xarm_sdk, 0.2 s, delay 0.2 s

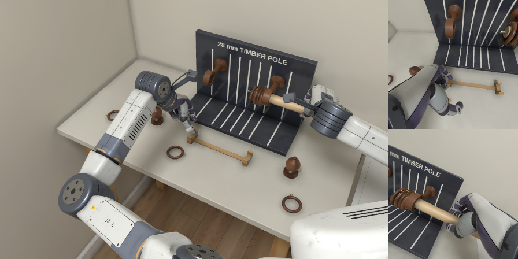R 677 128 185, 38 28 -88, 92 -9 37, 22, tips 14 28 124, 21 65 125, 4 65 125, -13 63 121, -27 63 109. L 563 429 115, -9 -51 -85, -90 -33 29, 43, tips 15 -7 120, 15 -87 120, 6 -44 74, -9 -40 66, -21 -39 59. Base. Camera -138 130 866, 65 28 -71, 38 -93 -2
right.set_servo_cartesian([676.7, 128.1, 185.3, 157.0, -17.2, 91.7])
right.set_gripper_position(193)
right.move_thumb(14.5, 27.8, 124.3)
right.move_index(20.9, 64.6, 124.7)
right.move_middle(3.6, 64.6, 124.7)
right.move_ring(-12.5, 63.3, 121.3)
right.move_little(-27.5, 63.3, 109.0)
left.set_servo_cartesian([562.8, 429.2, 115.4, 161.1, -25.4, -61.3])
left.set_gripper_position(381)
left.move_thumb(14.7, -7.1, 119.8)
left.move_index(14.6, -86.6, 120.1)
left.move_middle(6.3, -43.7, 73.9)
left.move_ring(-9.5, -40.3, 66.4)
left.move_little(-20.9, -39.4, 59.3)
base.move(0.0, 0.0, 0.0)

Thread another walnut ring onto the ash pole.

right.set_servo_cartesian([676.4, 128.0, 185.8, 157.0, -17.2, 91.5])
right.set_gripper_position(58)
right.move_thumb(15.8, 58.1, 113.2)
right.move_index(20.0, 50.5, 119.8)
right.move_middle(4.4, 57.5, 122.5)
right.move_ring(-12.0, 59.2, 119.6)
right.move_little(-26.9, 61.1, 108.4)
left.set_servo_cartesian([532.6, 479.6, 60.2, 178.6, -2.5, -72.4])
left.set_gripper_position(384)
left.move_thumb(14.6, -7.0, 119.8)
left.move_middle(6.3, -43.8, 73.7)
left.move_ring(-9.5, -40.5, 66.1)
left.move_little(-21.6, -39.5, 58.9)
